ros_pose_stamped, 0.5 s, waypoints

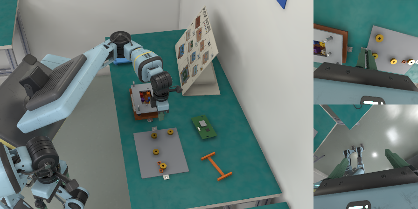R 328 -281 347, 0 0 -100, 0 -100 0, 110. L 451 373 80, 0 0 -100, 47 -88 0, 6. Base. Camera 785 -789 1337, -21 68 -70, 96 29 0
right_pose: {position: {x: 0.3283, y: -0.2811, z: 0.3469}, orientation: {x: -1.000, y: 0.000, z: 0.000, w: 0.000}}
right_gripper: {position: 0.1100}
left_pose: {position: {x: 0.4510, y: 0.3733, z: 0.0797}, orientation: {x: 0.971, y: 0.241, z: 0.001, w: 0.002}}
left_gripper: {position: 0.0063}
base: {forward: 0.0000, left: 0.0000, turn_left: 0.000}

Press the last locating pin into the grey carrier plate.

right_pose: {position: {x: 0.3283, y: -0.2808, z: 0.3470}, orientation: {x: -1.000, y: 0.000, z: 0.000, w: 0.000}}
left_pose: {position: {x: 0.3548, y: 0.5267, z: 0.1152}, orientation: {x: 0.971, y: 0.241, z: 0.000, w: 0.001}}
left_gripper: {position: 0.0000}
base: {forward: 0.0000, left: 0.0001, turn_left: 0.000}
